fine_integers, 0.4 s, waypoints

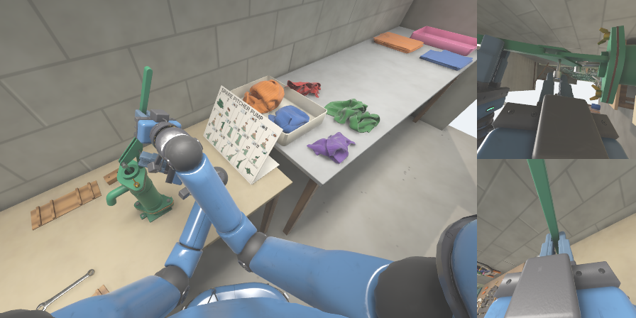R 559 202 448, 80 58 -15, 46 -76 -47, 13. L 492 224 346, 12 90 41, -26 43 -86, 14. Base. Camera 107 -8 786, 63 -7 -78, -11 -99 0
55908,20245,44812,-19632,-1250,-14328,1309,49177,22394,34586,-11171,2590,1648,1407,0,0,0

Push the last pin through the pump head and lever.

55821,20230,44966,-19558,-1207,-14330,0,49769,22819,34585,-11168,2590,1637,953,-2,-1,1
